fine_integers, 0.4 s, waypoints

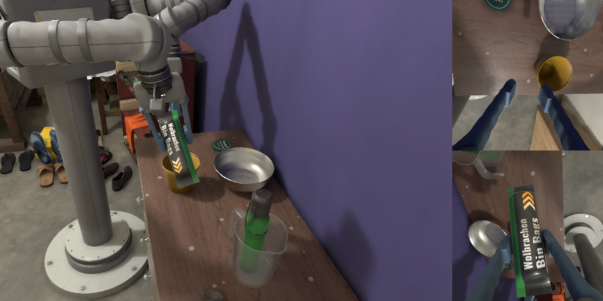R 656 -39 265, 6 24 -97, -50 -84 -24, 49. L 460 132 215, 22 -10 -97, 81 -53 24, 42. Camera 1138 -456 673, -51 66 -56, 75 66 9
65566,-3891,26546,-27932,7559,35,4877,46012,13164,21488,25747,14072,2199,4200

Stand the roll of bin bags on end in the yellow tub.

62883,-1350,28236,-25787,9486,3963,3944,46001,13177,21493,25743,14071,2200,4200
